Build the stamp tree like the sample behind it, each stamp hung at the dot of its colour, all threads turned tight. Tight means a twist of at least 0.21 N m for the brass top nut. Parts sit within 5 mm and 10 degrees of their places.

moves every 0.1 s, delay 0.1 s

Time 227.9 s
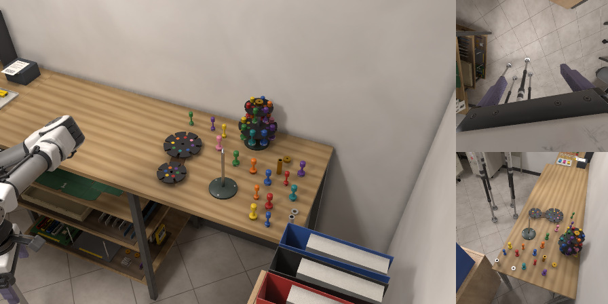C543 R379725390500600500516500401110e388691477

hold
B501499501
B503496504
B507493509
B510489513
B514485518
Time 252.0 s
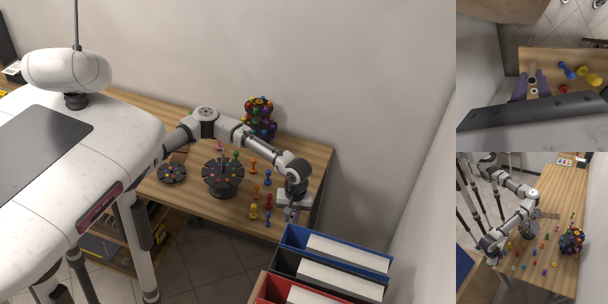C543 R552793487501600500401501514019e480732542

hold
R498484504499497500500e497488504
R495468509499493500500
R488454519498486500500
R481450526498480500500
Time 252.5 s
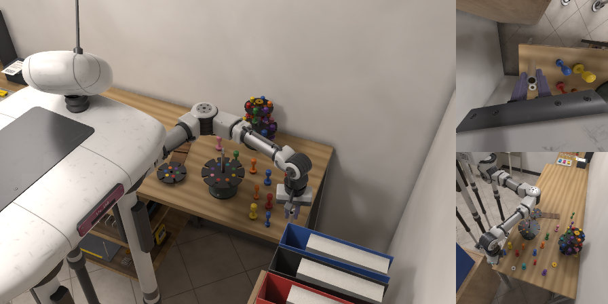C543 R550784489501600499400501507019e476726545

R474451533498476500500e466477523
R469454534498476501500e462478523
R464458535498477501500e456480523
R459463535499478501500e452481521
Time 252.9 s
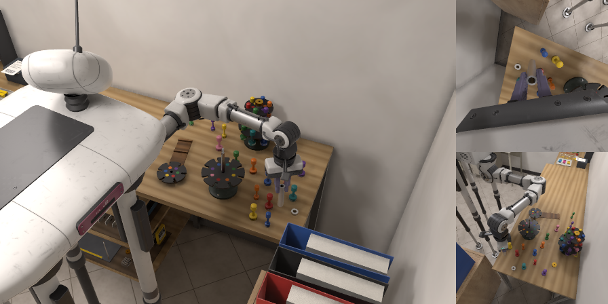C543 R539764502502600496403501474019e461717554

R456467535500478500500
R454468535500478500500
R454469536499477501500e444487513
R455468537499477501500e440475507
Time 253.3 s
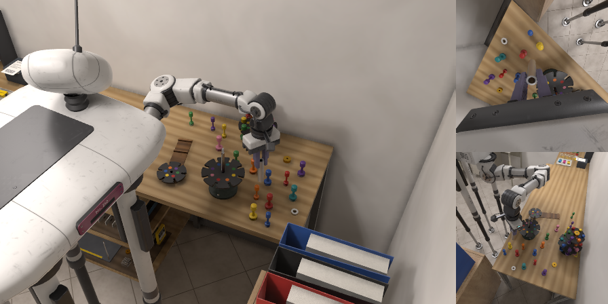C543 R521750517504600496417501445019e438711561

R455470537499477500500e436470501
R454474537500478500500e438477497
R456485535501480503500e449488496
R462494531503483505500e463491495
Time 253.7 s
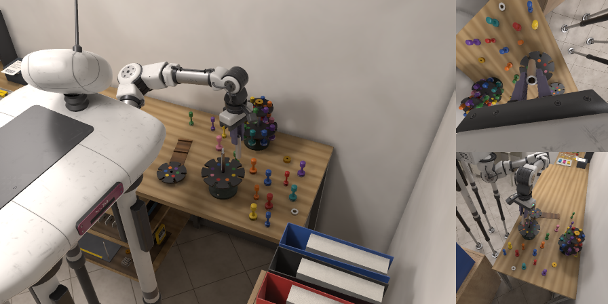C543 R502739532505600497439501421019e414702561

R478499519503490504500
hold
R499500500500499501500
hold
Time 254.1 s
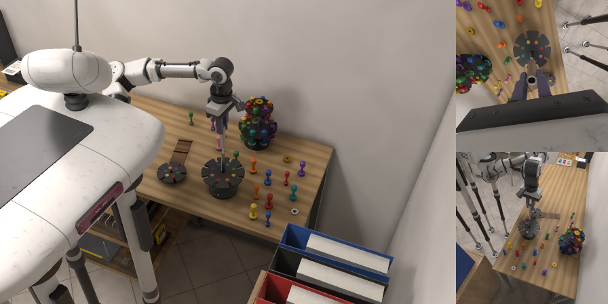C543 R494738539501600500449501414019e408701560

R500500500500500500500
hold
R501501500
R501505500
R501510500500501500500
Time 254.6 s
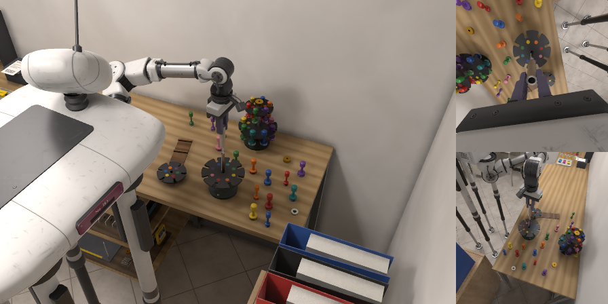C543 R494738539501600500449500414019e408701560

R500513500
R500512500
R500507500
hold
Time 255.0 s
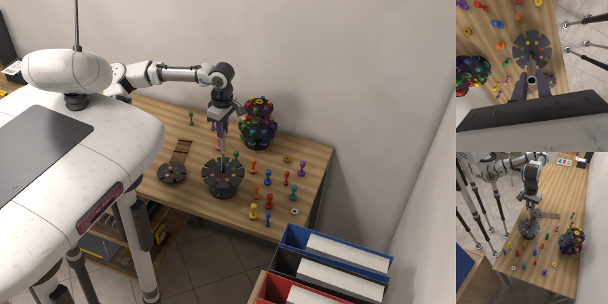C543 R494743538501600500448500414019e408704561

hold
hold
R500508500
R500518501e498506501
R500531501e497511502
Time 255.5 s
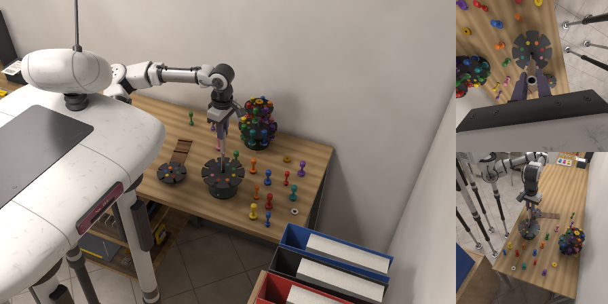C543 R494744538501600500448500414019e408704561

R500540500
R500546499
R500544500
R500533500
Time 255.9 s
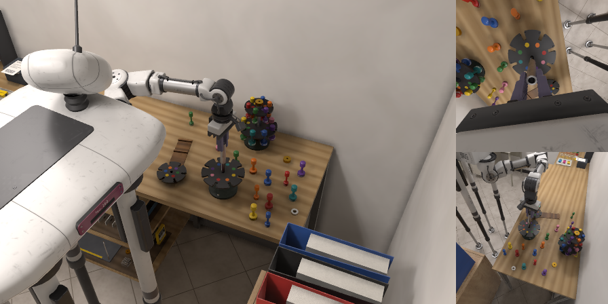C543 R494762539501600500448500414019e407714563

R500520500500500500527e500507501
R500510500
R500505500
hold
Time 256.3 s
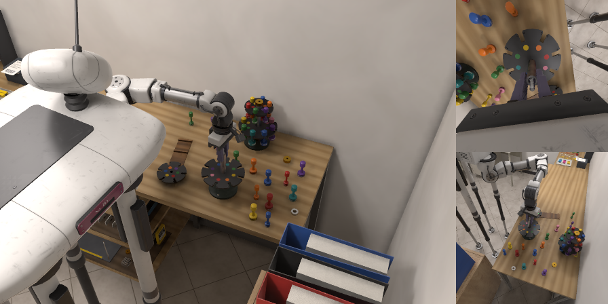C543 R494770539500600500448500414019e407716563

hold
hold
hold
hold
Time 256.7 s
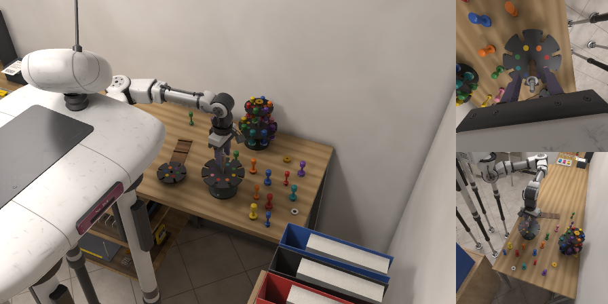C543 R494770539501600500448500414046e407716563

hold
R503489498501499500500
R509480495501498501492
R521481488501497502500
R532490481502496503500e547485499
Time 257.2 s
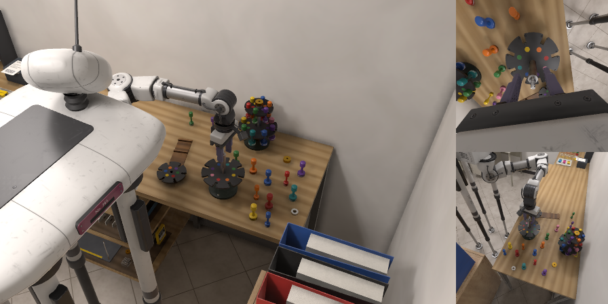C543 R498765536499600501451500413046e413712563

R539500474502496504500e556486497
R539508470502497503500
R532520467501499502500
R523530465
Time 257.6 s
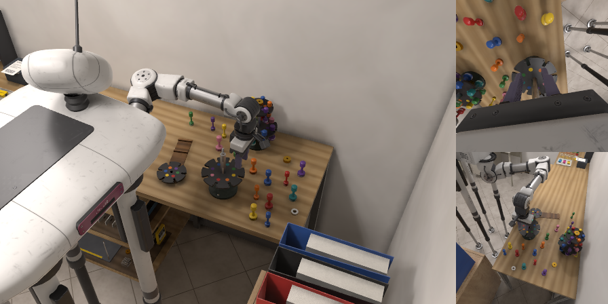C543 R513768524494600503454500411038e435710562

R517535462501498502500
R515535460502495503500e543510489
R513531461502494504500e542509487
R510525468501495503500e535509487
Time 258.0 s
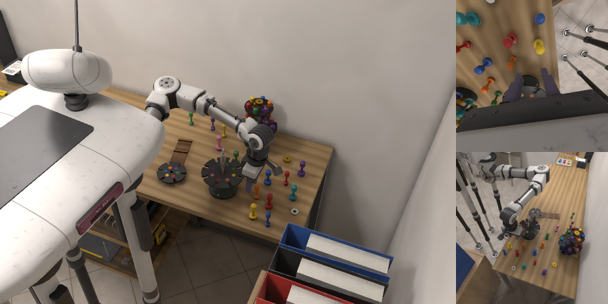C543 R520782509490599505459500409038e453715558

R505515481
R502505493500499500500
hold
hold
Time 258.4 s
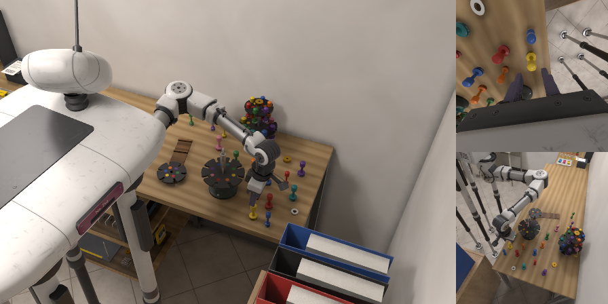C543 R521786503488599505461500408038e458716556

R500511501
R499522500
R499524500
R500519500500500500472
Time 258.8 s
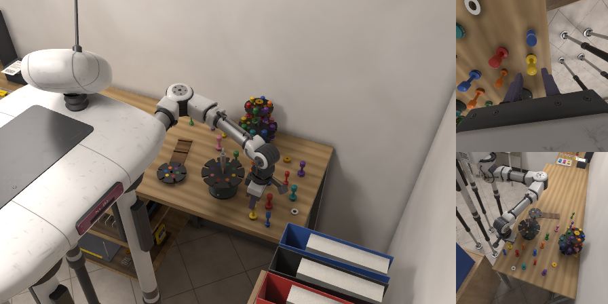C543 R521792504488599505461500408038e458720556

R500511500
R500506500
hold
hold
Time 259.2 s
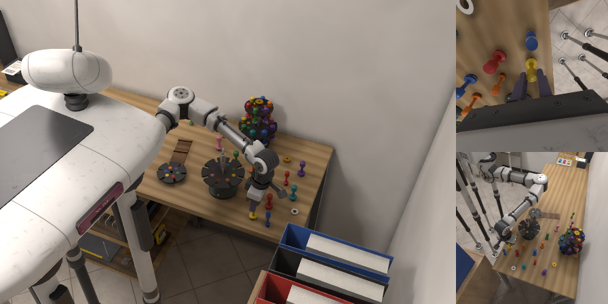C543 R521795504488599505461500408021e459722556

hold
hold
R499489503e498491500
R497477507e492483502
R492472517e482483506
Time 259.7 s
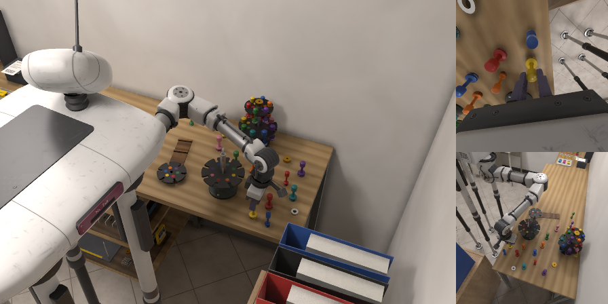C543 R521791505488599505461500408020e457719556

R486475527500500501500e474487509
R485481539501500503500e470488510
R488488546e472492508
R495496544500500500500e475498507
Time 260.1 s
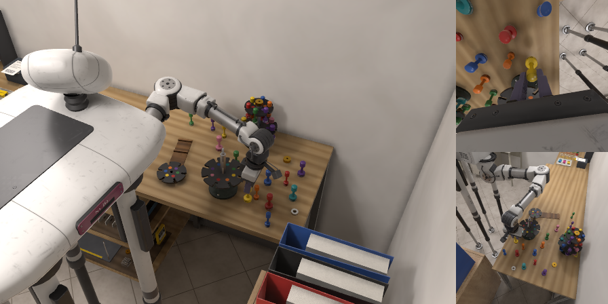C543 R515783519486599506461500408020e446714560

R501501537499500498500
R503502522
R502501509500500499500
hold
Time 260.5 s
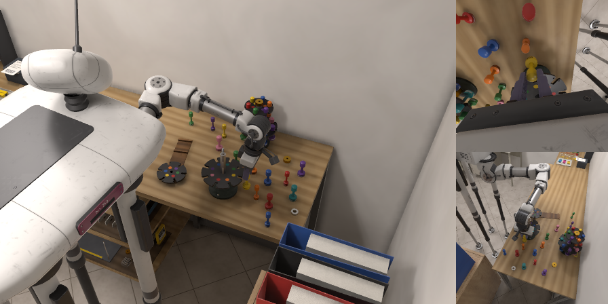C543 R516783530488599505461500408020e440715562

hold
R493501502
R486502505
R483503507
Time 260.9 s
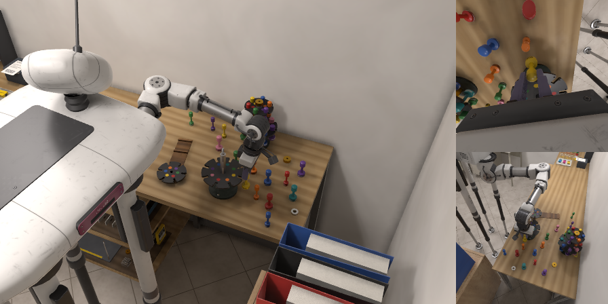C543 R513783531488599505461500408020e437716562

R484503506
R489503504
R495503502500500500517
R499503501
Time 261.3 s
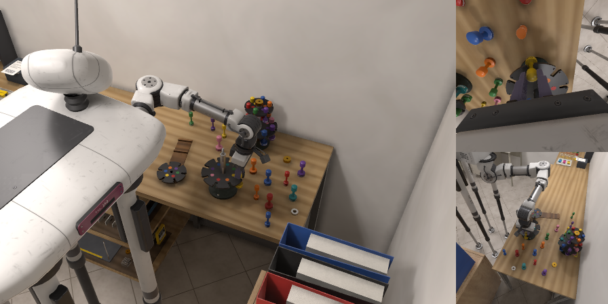C543 R508785532488599505461500408020e432716563

R500503500
hold
hold
R500500500
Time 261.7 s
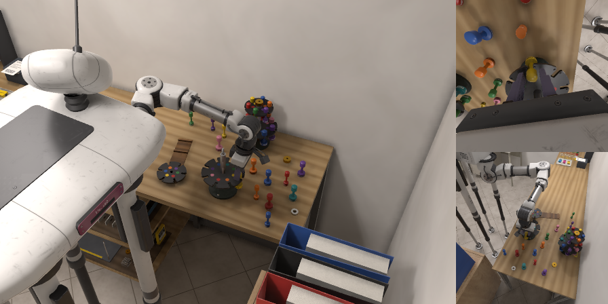C543 R508785532488599505461500408037e432717563

hold
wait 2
R500489500e499491499
R502480501e500486498
R511478504
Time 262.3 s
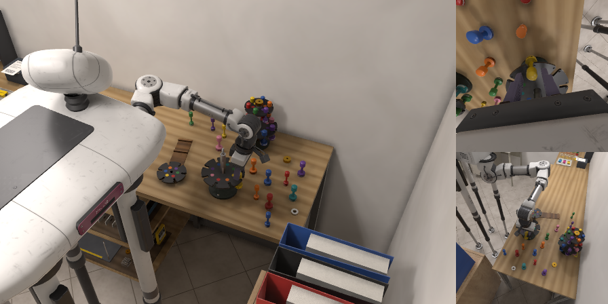C543 R508781533488599505461500408037e432714563

R523484507500500499500
R539489513499500498500
R552492518499500497500
R559496521499500497500e543505489
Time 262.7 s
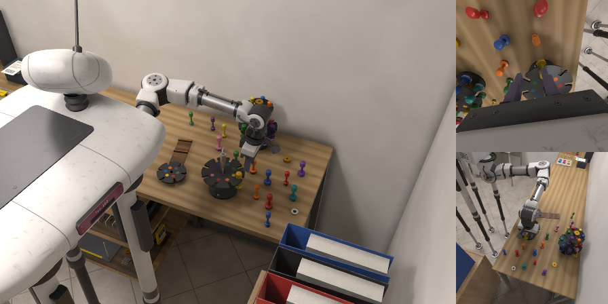C543 R523776538491599504461500408037e442714561

R560500522499500497500e545505486
R560505523499500496500e544509484
R559511524499500496500e545513481
R558516525499500496500e544517478
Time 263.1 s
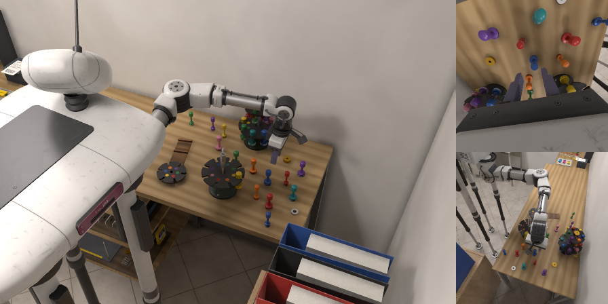C543 R547777547495600502461500408037e461717554

R556519525499500495500e544518475
R550519523499500495500e544515472
R542516519e539514471
R525509512500500498500
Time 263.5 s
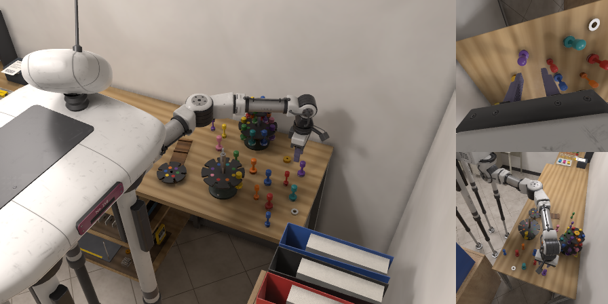C543 R568784556499600499461499408037e479724542

hold
hold
R500500500501500499500
R500501500
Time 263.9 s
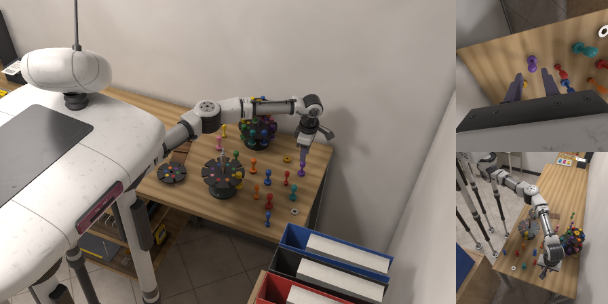C543 R570785558500600500461500408037e481725540

hold
hold
R500511500
R500522500
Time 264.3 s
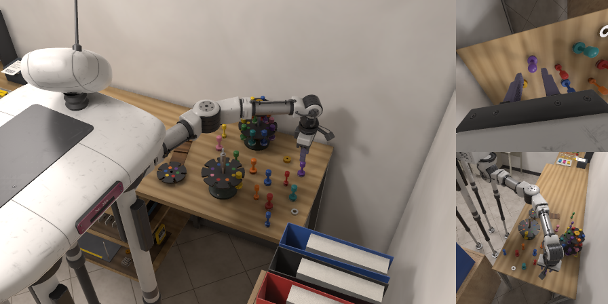C543 R570787558501600500461500408037e481726541

R500525500
R500519500500500500473
R500512500
R500506500
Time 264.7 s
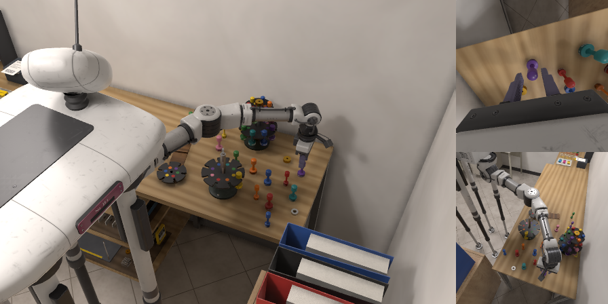C543 R570795558501600500461500408037e481730540

hold
hold
hold
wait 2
R493486501
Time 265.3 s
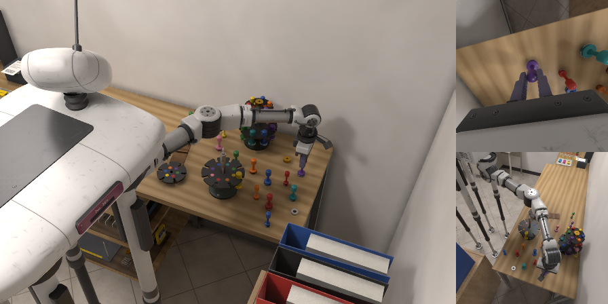C543 R570796557501600500461500408021e481730540

R484472502e480481518
R467462505500500499500e462476530
R453463507e449476535
R442467510e441479534
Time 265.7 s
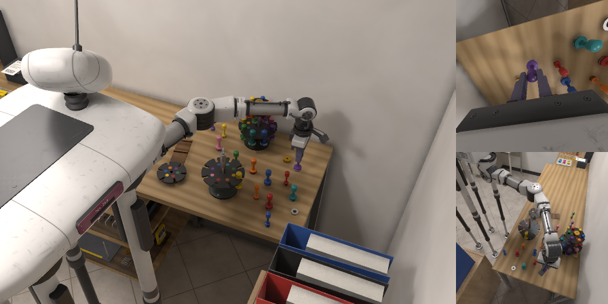C543 R561784559502600501461501408021e467722551

R438471510499500502500e441479527
R435478510500500503500e441484522
R434483511501500504500e441485517
R431490511501500505500e442488513
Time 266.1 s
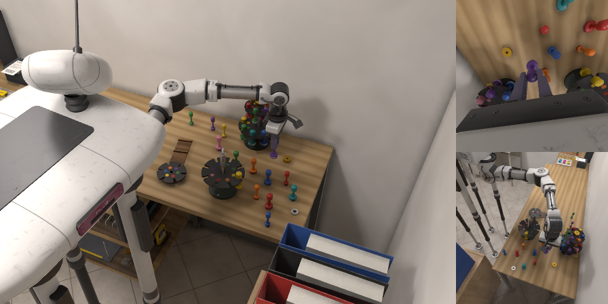C543 R535774563500600501461501408021e442715561

R430495510501500506500e442491509
R430500508501501506500e443493505
R431505506502501506500e444494501
R432511500502500506500e445498498
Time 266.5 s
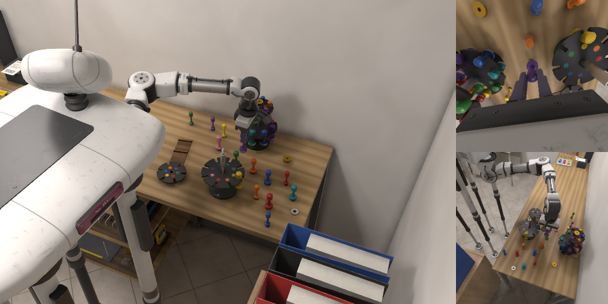C543 R507772566493600504460501408021e418711563

R434517492502500505500e446500495
R439521479e446504492
R447521468499500499500e446507489
R462517460495499493500e448514487
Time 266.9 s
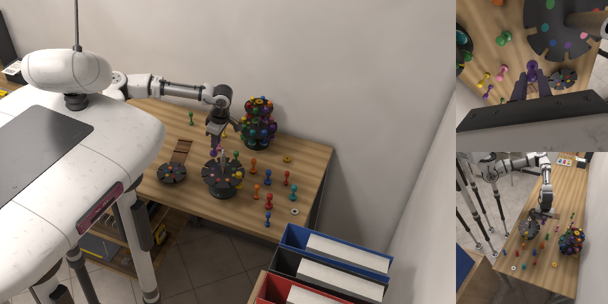C543 R481779561488599507460501408021e395713560

R477512459494499488500
R490507472495500490500
hold
hold
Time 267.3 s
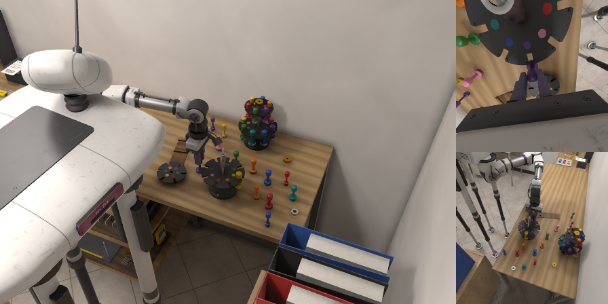C543 R472783548501600500461501408021e382718556

hold
R507501498
R514501495
R518502493
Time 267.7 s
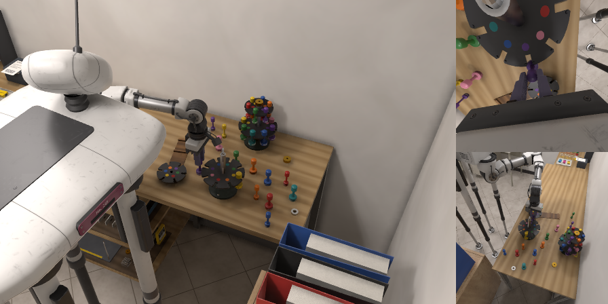C543 R474784547501600500461500408021e385719558

R516503494
R511503496
R506503498500499500517
R502503499
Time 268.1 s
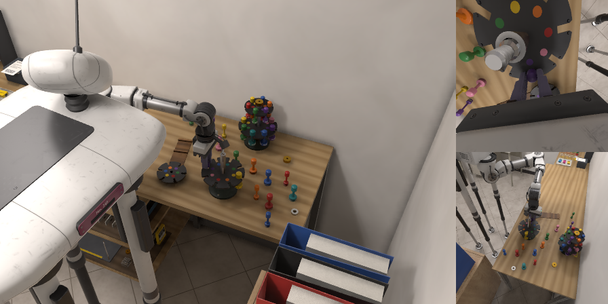C543 R480785545501600500461500408021e391720560

hold
R500501500
hold
hold
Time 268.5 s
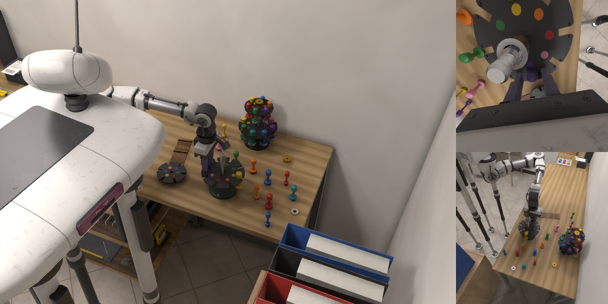C543 R480786545501600500462500408038e391720560

hold
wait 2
R500490500e500491499
R501479501500499500500
R506472507500494499500
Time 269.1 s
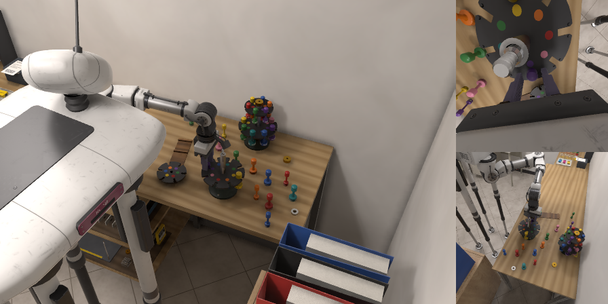C543 R480782545501600500462500408038e391717560

R513473516500487499500
R524483527500479501500
R533496536500472503500e538490508
R540512540500467506500
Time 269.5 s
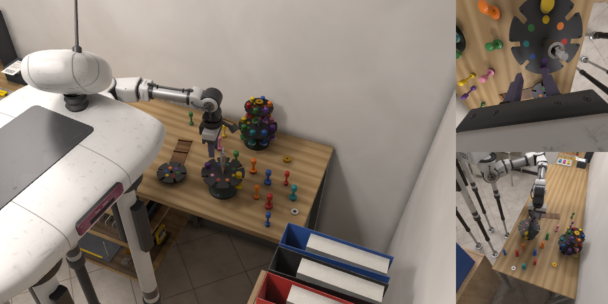C543 R489774555499600500489500401038e400713561

R542523541500466508500
R539528536499469509500
R532526530499473507500e549512503
R519516517500484504500
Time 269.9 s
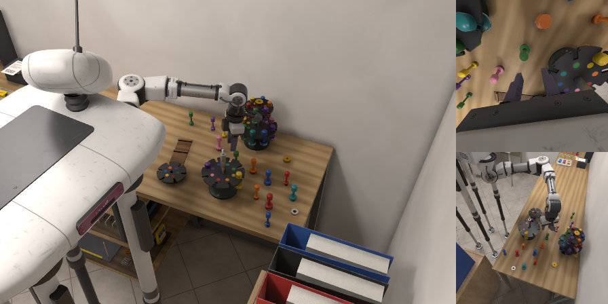C543 R503783569490599496528499404038e417716564

R507506506501494501500
hold
hold
R500512501
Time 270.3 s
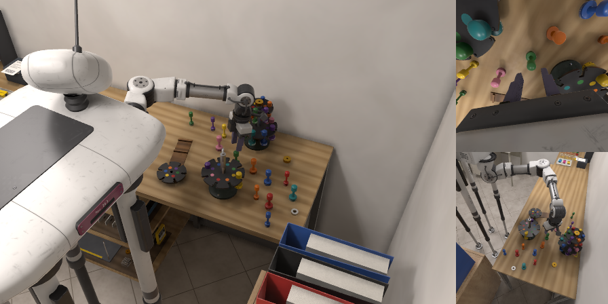C543 R506786571488599495538500407038e424717564

R500523501
R500525500
R500519500500500500473
R500512500
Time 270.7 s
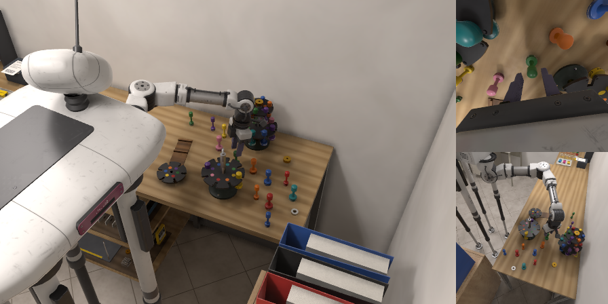C543 R506794572488599495538500407038e425722565

R500506500
hold
hold
hold
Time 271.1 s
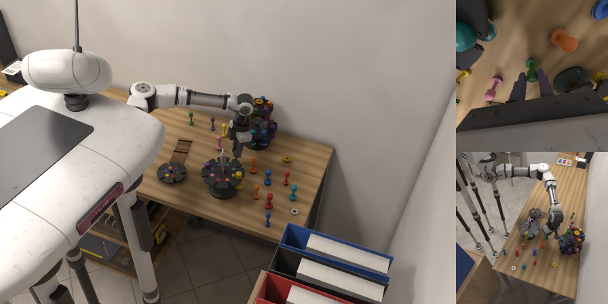C543 R506796572488599495538500407021e425723565

hold
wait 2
R500485498e500489500
R501468494e499480499
R504454486e500473497
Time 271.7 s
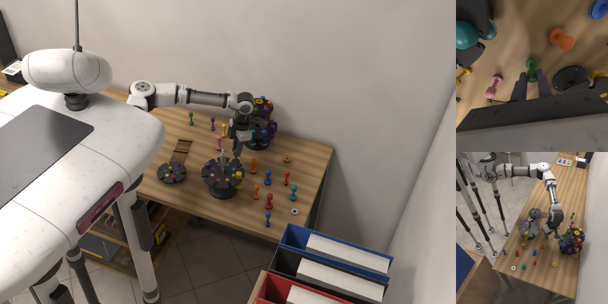C543 R507790571488599495538500407021e425719564

R508451478500499499500
R516456471501500497500
R522467467501500495500
R525485463502501494500e515490497
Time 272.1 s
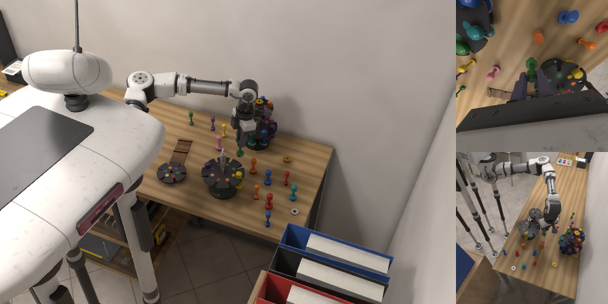C543 R512772560492600497538500407021e427711563

R525501461502501493500
R517515467502501496500
R507523477500501500500
R495527492497500506500
